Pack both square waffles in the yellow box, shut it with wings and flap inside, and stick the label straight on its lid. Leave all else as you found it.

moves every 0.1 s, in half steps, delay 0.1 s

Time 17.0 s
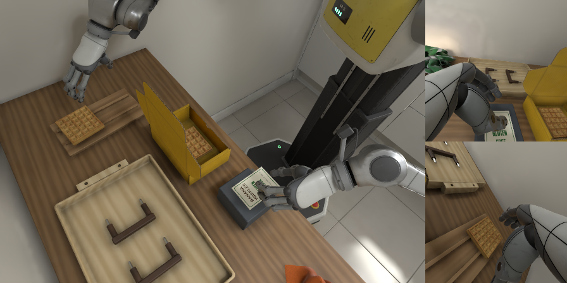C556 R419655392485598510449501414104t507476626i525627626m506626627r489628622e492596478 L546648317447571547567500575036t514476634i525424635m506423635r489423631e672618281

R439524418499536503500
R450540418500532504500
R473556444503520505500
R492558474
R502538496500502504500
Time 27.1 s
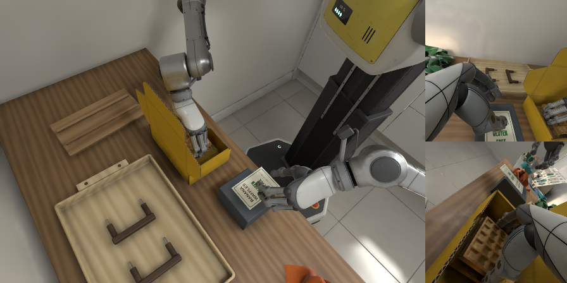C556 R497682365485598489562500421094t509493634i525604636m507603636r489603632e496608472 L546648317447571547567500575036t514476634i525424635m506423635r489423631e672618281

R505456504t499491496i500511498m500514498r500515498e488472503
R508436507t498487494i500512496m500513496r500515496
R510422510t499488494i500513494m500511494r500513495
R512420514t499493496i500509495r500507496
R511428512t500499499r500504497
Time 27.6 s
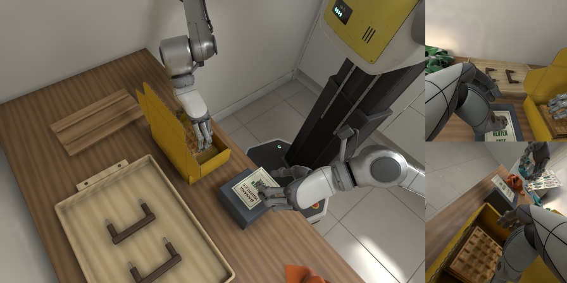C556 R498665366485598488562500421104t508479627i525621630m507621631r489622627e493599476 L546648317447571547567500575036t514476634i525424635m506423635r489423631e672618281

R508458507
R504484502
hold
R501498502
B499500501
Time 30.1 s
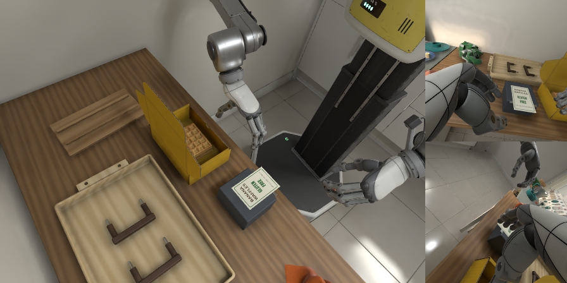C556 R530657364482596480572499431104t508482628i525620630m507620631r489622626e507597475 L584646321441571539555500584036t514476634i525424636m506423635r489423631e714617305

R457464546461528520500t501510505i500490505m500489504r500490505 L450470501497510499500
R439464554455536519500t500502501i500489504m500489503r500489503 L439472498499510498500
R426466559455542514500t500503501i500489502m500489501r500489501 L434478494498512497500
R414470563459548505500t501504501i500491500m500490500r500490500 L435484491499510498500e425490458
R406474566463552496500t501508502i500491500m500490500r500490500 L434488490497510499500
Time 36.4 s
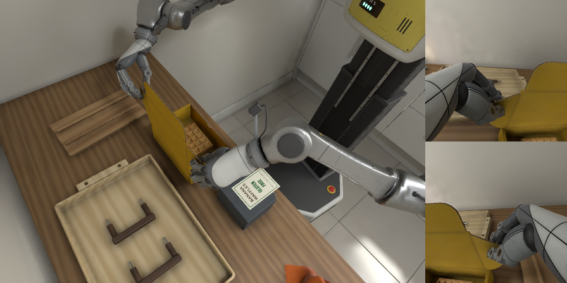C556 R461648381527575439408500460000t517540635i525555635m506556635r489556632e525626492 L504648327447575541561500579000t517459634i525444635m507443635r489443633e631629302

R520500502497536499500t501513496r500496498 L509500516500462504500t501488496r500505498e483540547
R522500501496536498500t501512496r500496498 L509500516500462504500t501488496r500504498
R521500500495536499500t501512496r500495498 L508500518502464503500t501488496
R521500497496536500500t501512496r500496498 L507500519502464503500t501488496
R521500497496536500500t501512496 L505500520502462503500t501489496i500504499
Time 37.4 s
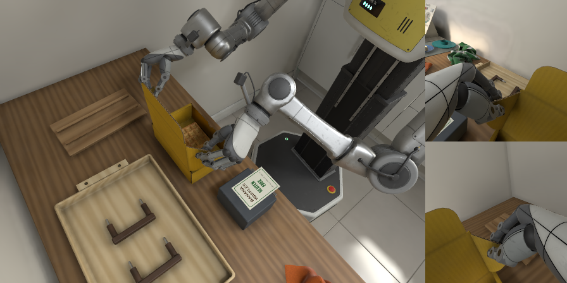C556 R469648381482569430403499524000t517542634i525557636m506556635r489554631e550651476 L506648334427569499499500600000t517457634i525442636m507443635r489445631e618644330

R534502476489528502500t500511496i498492497 L487502538499470510500t500490496
R531502470494520501500t500511496i498492497 L482502536500480507500t500491496e458494543
R523502473497510502500t500510497m500498500 L481500527500488504500t500491497i498508497e465488520
R515502478498502501500t500510497 Lt500491497
Rt500509497 Lt500491497i498512496
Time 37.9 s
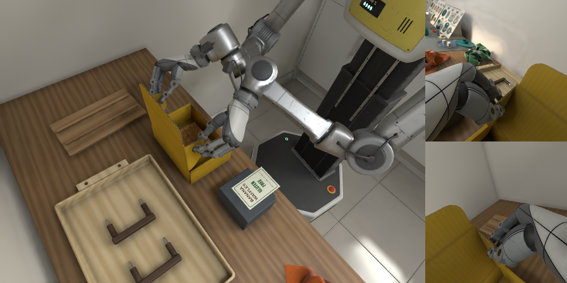C556 R474648377468564430409500541002t517542634i525563637m506558636r489553630e559656466 L503648340425564485480500598003t517457634i526436637m507441636r489446630e610643339

R507502489t500509497m500496498 L496500509t500492497
Rt499509497 Lt500492497
R509502492t499509497 L499502510t500492497
R514504496t499509497 L505504513t500491498
R522510501498496501500t499509497 L511508519499504503500t500491498
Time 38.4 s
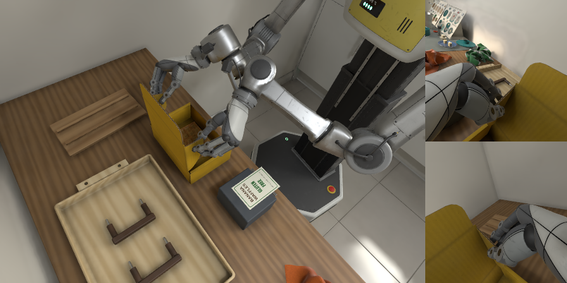C556 R474648378468564430409500541002t517542634i525563637m506558636r489553630e559656467 L504648340425564484480500598003t517458634i526436637m507441636r489446630e611644339

R530516508t499509497e520508523 L518514524498504504500t500492498
R534522511497496502500t499509497i498486496e526510529 L523522528t500491497
R533528513t499509497i498486495 L525526527499504503500t500491497
R530532515498496501500t499509497 L526532524499504503500t500491497
R526534517499496503500t499509497 L525534520498504504500t500492497
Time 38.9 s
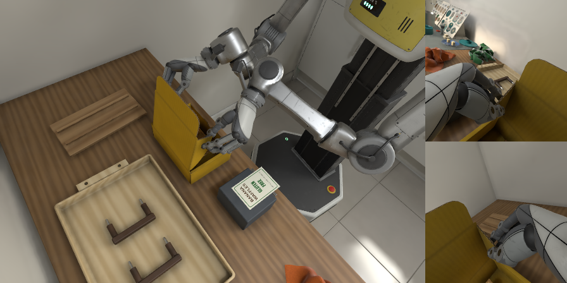C556 R481652383466561429409498542003t517541634i526563637m506557636r489553630e567659474 L511652346423561483480502598003t517457634i527435637m507441636r489446630e617648341

R522536518499496503500t499509497 L526534513t500492497
R514536517498496501500t499509497 L525532507498504501500e526512489
R508528514t499509497 L517524502
Rt499509497 L507512500
Rt499509497i498488496 Lt501491497i497511496
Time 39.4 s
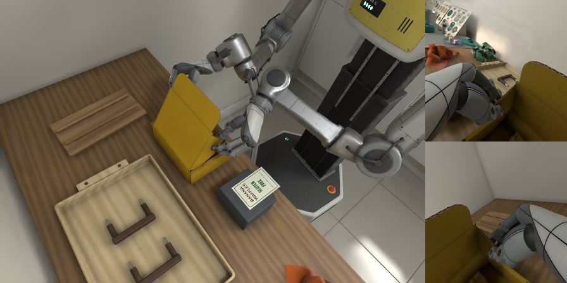C556 R484658388465559427409497541001t517541634i525560636m506557636r489553630e574661480 L516658347421559483481504598001t517458634i526439636m507443635r489446630e623651340

Rt499509497i498489496
Rt499510497m500498499
R504506495t499505498i498495498m500499499
Rt500501500i499500500m500501500
R505508497501496502500t500499500i500501500r500501500
R508510498499490503500m500501500
R509512504500484507500t500499500i500500499m500501500r500502500
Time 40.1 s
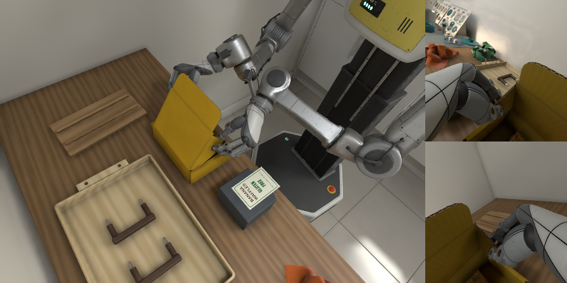C556 R484659387467559426408496538004t517540634i526563637m506558636r489554630e574661481 L516659347422560483481503598001t517458634i525439636m507443635r489446630e623651340

R510514517500476512500t500499500i500499499m500501500r500502500
R503514529500466516500t499495500i499502499m500505500r500506500e480476590
R486506536499458522500t499492500i499506499m500510500r500509500e457458606 Lt500491498i498511496
R469498539498452524500t498489500i499510499m500513500r500515501 Lt500491498
R459490533496448525500t498489500i499510500m500513500r500511501 L501502502t500491497
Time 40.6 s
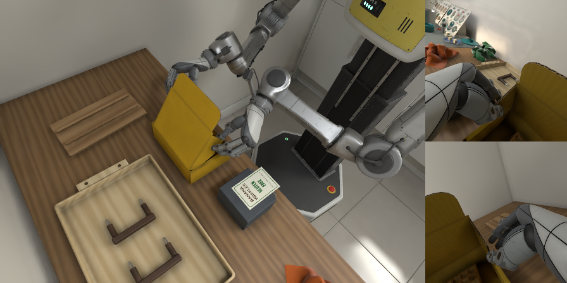C556 R483661394482554418402480507020t516532634i525569636m506567636r489564630e567653504 L516658347421560483481503598001t517458634i525440636m507443635r489446630e623651340

R456482520496448525500t498489500i500510500m500512500r500512501 Lt500491497
R458474503498450524500t498489500i500510500m500511500r500512500 Lt500491497
R463468489499450526500t498488500i500510500m500511500r500513500 Lt500491497
R474468478499450526500i500508500m500508500r500512500 Lt500491497
R485472474497456523500t499496500 Lt500491497
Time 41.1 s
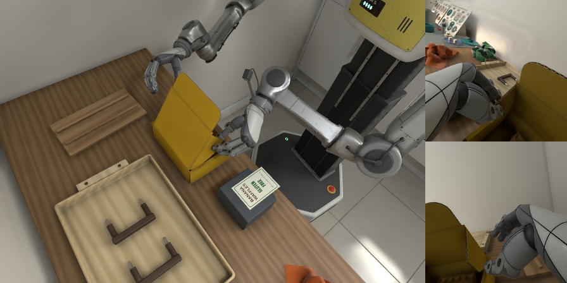C556 R474656393510552415417458465053t513515634i525585636m506585636r489583631e543634513 L516659347422560483481504598000t517458634i525440636m507443635r489446630e623651340

R495474471498462520500 Lt500491497
R503480473499470514500 Lt500491497
R506486478501482509500 Lt500491497
R506492487500490504500 Lt500491497
Lt500491497
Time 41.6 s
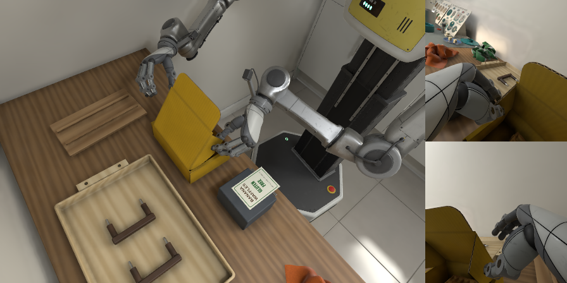C556 R475652388523553418432449448056t513514634i525586636m506587636r489587631e532626508 L516659347422560483481503598000t517458634i525440636m507443635r489446630e623651340

Lt500491497
Lt500491497
Lt500491497
Lt500491497
R503498498 Lt500491497
Lt500491497
R503496498 Lt500491497
Lt500491497
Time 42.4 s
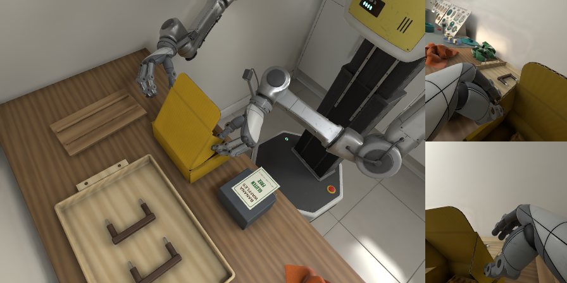C556 R475652387524553418432449447056t513514634i525586636m506587636r489587631e532626508 L516659347422560483481503598000t517458634i525440636m507443635r489446630e623651340

Lt500491497
Lt500491497
R505498497t501504500i500498500m500498500r500498500 Lt500491497
R513498486t501507500i500495500m500494500r500495500 Lt500491497
R520498475499500503500i500495500 Lt500491497
R522498474t501505500i500495500m500494500r500495500 Lt500491497
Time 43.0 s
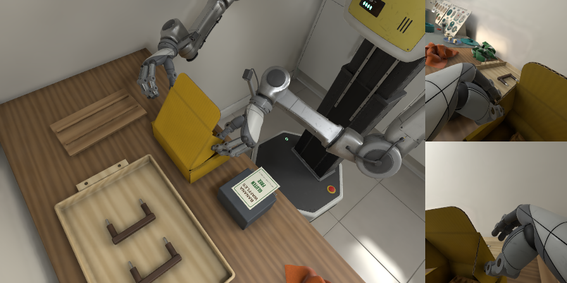C556 R476652385523553418433448447047t513519635i525582636m506582636r489583631e532627507 L516659347422560483481504598000t517458634i525440636m507443635r489446630e623651340

R522498478500500500500t501505500i500495500m500494500r500495500 Lt500491497
R518498483i500495500m500494500r500495500 Lt500491497
R513498486t501505500i500494500m500494500r500495500 Lt500491497
R510500490t501505500i500494500m500494500r500495500 Lt500492497
R510500494t501506500i500494500m500494500r500495500 Lt500492497
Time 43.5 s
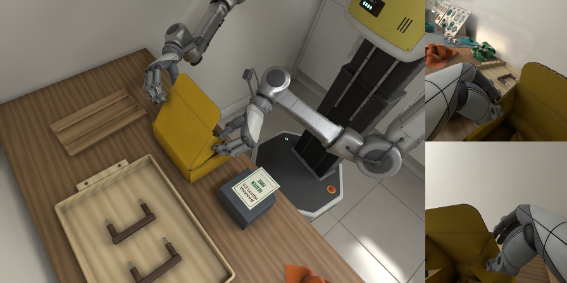C556 R480652381523553418433448447033t514524635i525574636m506573636r489576631e533629505 L516659347422560483481503598000t517458634i525440636m507443635r489446630e623651340

R509500495t500501500i500494500m500494500r500495500 Lt500492497
R509500495i500494500m500494500r500495500 Lt500491498
R509500495i500494500m500494500r500495500 Lt499491498m500502499
R506500494i500494500m500494500r500495500 Lt499491498
R505500493i500494500m500499500r500495500 Lt500491497
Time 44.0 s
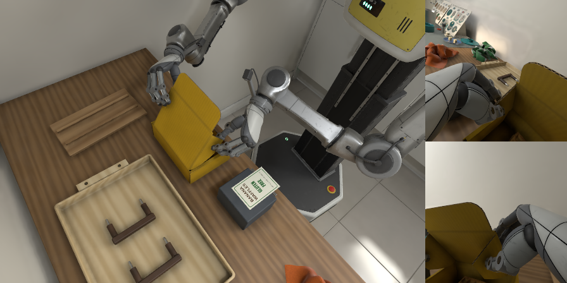C556 R481652380523553418433448447024t514524635i525565636m506565636r489568631e533630505 L516659347422560483481503598000t517458634i525440636m507443635r489446630e623651340

R506498490i500494499m500500499r500495500 Lt499491497
R506498490t501508499i499498499m500497499r500493500 Lt499491497
R502496492t502515497i499495498m500495498r500493500 Lt499491497
R500496493t502520495i499493497m500494498 Lt499491497
R500496493t501518495i499492497m500495498r500496499 Lt499491497
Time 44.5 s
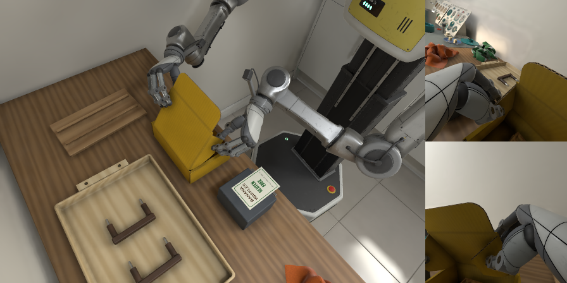C556 R481652378523553418433448447012t515532634i524560635m506561635r489560632e533630504 L516659347422560483481503598000t517458634i525440636m507443635r489446630e623651340

R501494495t500514496i499492497m500494498r500495498 Lt499491497
R500494496t499505499i499496499m500497499 Lt499491497
Rt498503500m500498500r500499500 Lt499491497
R501496497t498505499i500498500m500498500 Lt499491497
R501496497t498506499 Lt499491497
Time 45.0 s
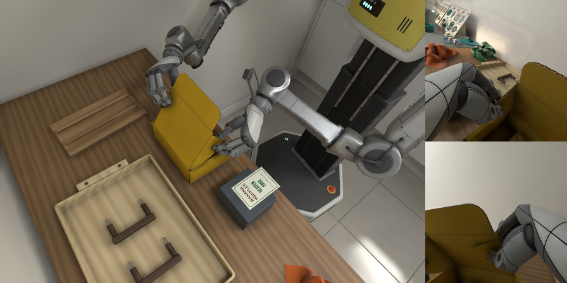C556 R480651377523553418433448447004t516536633i524556633m506556634r489557631e532630503 L516659347422560483481503598000t517458634i525440636m507443635r489446630e623651340

Rt498505499r500499500 Lt499492497
Rt497507499i500497500 Lt499492497
Rt497508497i499497499m500498499 Lt499491497
Rt498511496i499496498m500497499r500498499 L503502501t499493498i499508497m500501499
R507500500498500504500t497512496i499495498 L504506502t500498500i500503499m500501500
R511502503495500507500t497513496i499494498m499495498 L506510503t500501500i500499500m500499500
R512504505495500507500t497511497i499495499m499496499r500499500 L507512505r500499500
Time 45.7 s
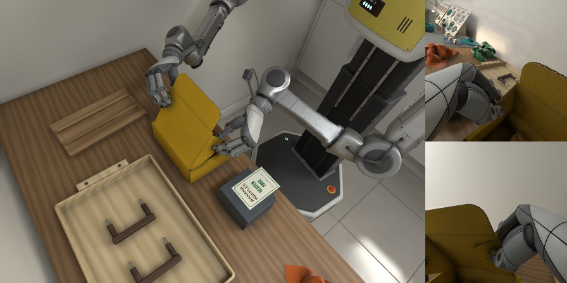C556 R480651377522552418434446448002t516537633i524555634m507555634r489556631e534631503 L516659347422560483481503598002t517459634i525440636m507443635r489446630e624651340

R509504504t497512496i499494498m500495498 L510510506498502501500t500501500i499499500m500499500r500498500
R508504502498500501500t496512497m500495498 L530498515493508500500t500501500m500499500
R507504500t496512496i499492497m500493497r500498499 L553488527486514496500t500503500i500498500m500497500r500496500e530506480
R507504500t496512496 L565484532474524492500t499506500i500494499m500491500r500491500e541506472
R507504500t495512496i499493497 L561482534463532489500t498509500i500491499m500489500r500490500e549508472
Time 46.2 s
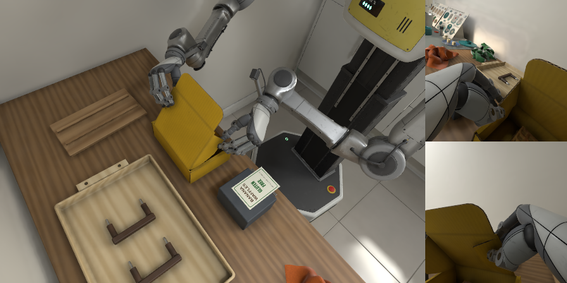C556 R482652378521551416435443449001t516537633i524555635m507555634r489556631e536634503 L523659352421560484489511599007t517461634i525437636m507440635r489443630e631653337

R508506502499500503500t495513496i499494498 L552480530461538488500t498511500i500490499m500488500r500490500e543498462
R509508504t495513496 L542480529458540487500t498511500i500491500m500489500r500488501e526484446
R512510505499500503500t495513496i499495498 L532478528456540488500t499507500i500494500r500489501e511472438
R512512505498500501500t495513496 L524478530456540488500r500492501e500468440
R512514505498500501500t494513495 L516476535458540487500e489464444
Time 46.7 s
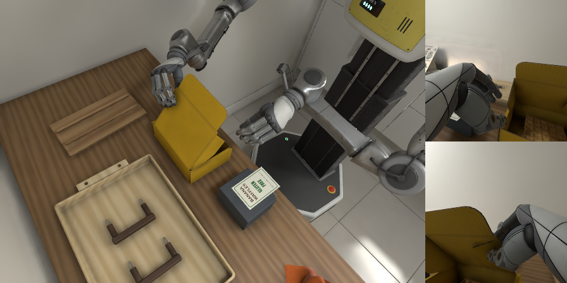C556 R483654380520550416436441450002t516537634i525554634m507555635r489556631e539636504 L535654361424564488525546585035t514475634i525424635m507424635r489425631e637649324

R512514505499502503500t494513496i499496499 L510472538458540487500e479460447
R512514505499502503500t494513496i499497499 L509470539458540487500e473456449
R509514504498500501500t494514495 L508472537458540487500e470454452
Rt494514495m499493496r500496498 L506476534463534489500e473458460
R504506500t494514495 L505482525472528491500e476464470
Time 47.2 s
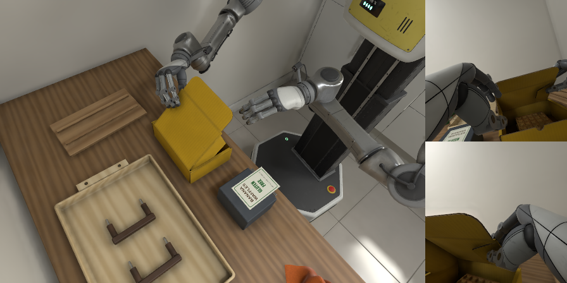C556 R485656381519549415438439451002t516536634i524553634m507555635r489557631e542638504 L538648371427568488556568547036t514476634i525423635m507423635r489423632e631638312

Rt494514495i500498499 L504488514484516493500e486476480
Rt494514495
Rt494515495i500499499r500497499 L503498501500502500500
Rt494515495i499499500
Rt494514495m500492496
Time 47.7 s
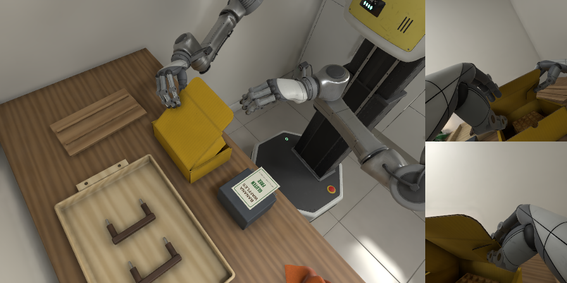C556 R485656381519549415438439451002t516536634i525553634m506555634r489557631e542638504 L538646374429569488562570534036t514476634i525423635m507423635r489423632e629635310

Rt494514495r500496498 L498494501500502500500
Rt494515495i500498499 L476480511495506499500
Rt494515495 L453462522486512496500
Rt494515495 L435450531483516494500e422456501
Rt494515496 L428446535481518495500e416446502
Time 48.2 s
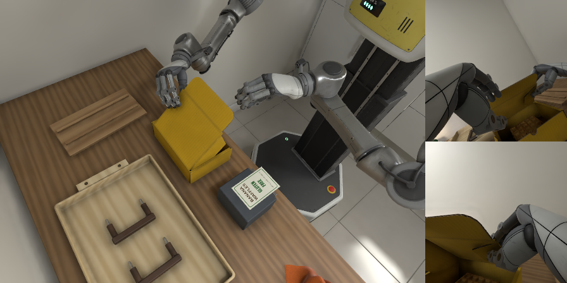C556 R485656381519549415438439451002t516536633i525553634m508555634r489557631e542639504 L531641377429570488566571526036t514476634i525423635m507423635r489423632e619630311

Rt494515496m498491496 L428462535485516497500e425454513
Rt494515496 L429484534489510497500e437468523
Rt494515495 L435506531e452486532
Rt494515495m499491495 L441522529500502500500e464500537
Rt494515495 L457534529e475510537
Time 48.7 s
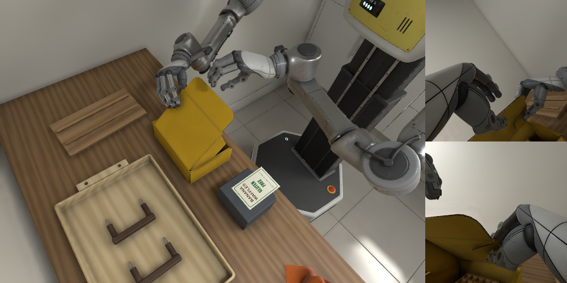C556 R485656381519549415438439451002t516536634i525553634m507555634r489557631e542639504 L511636386431571487570571512036t514476634i525423635m507423635r489423632e603624318

Rt494515495m499490495 L474540531e486516536
Rt494515495 L493544527e495520531
Rt494515495 L505544525
Rt494515495 L513546518
Rt495516495i498494498m499492496r500498499 L515546514
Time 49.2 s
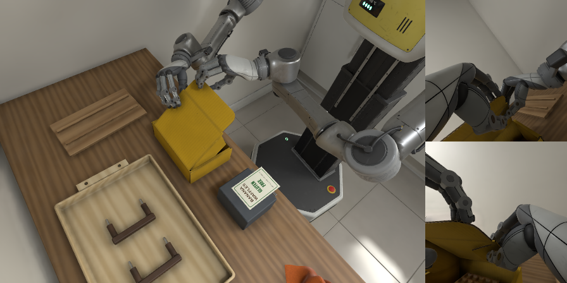C556 R486657381519549415438439451003t516534634i524552634m506554634r489557631e542639504 L507647394430570488569571512037t514476634i525421635m507423635r489423632e602629326

Rt495517495 L511550507i500504500e511516512
Rt495518494m500494496 L505552501498502501500m499501500e509512508
Rt495520493i500499499 L499552494499502505500i500504500e508512507
Rt495520494 L490552487499500510500i500503500e507512508
Rt495520494 L479546480499500510500i500501500m500503500
